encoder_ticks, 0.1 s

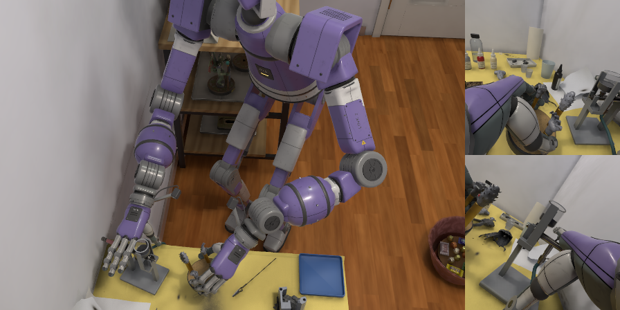R joints 55 11 -34 82 -2 -33 28, 649 -26 723, 46 17 -87, 84 23 49, 96, tips 47 -31 111, 26 149 89, 4 153 102, -18 145 97. L joints 52 41 -37 99 25 -36 79, 593 142 748, 29 -64 -71, -93 -36 -6, 62, tips 16 -9 124, 20 -86 125, 4 -86 125, -12 -98 122. Torso joints 347. Base. Camera 1001 507 1827, -54 -35 -76, -54 84 0
2678,2176,1665,2986,2028,1674,2366,96,47,-31,111,26,149,89,4,153,102,-18,145,97,2643,2512,1624,3176,2330,1640,2947,62,16,-9,124,20,-86,125,4,-86,125,-12,-98,122,347,0,0,2048

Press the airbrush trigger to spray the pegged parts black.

2678,2169,1658,2950,2022,1676,2363,96,47,-31,111,27,143,97,4,153,102,-18,144,98,2643,2508,1628,3173,2329,1640,2952,46,19,-45,117,20,-64,124,4,-76,122,-11,-90,123,347,0,0,2048
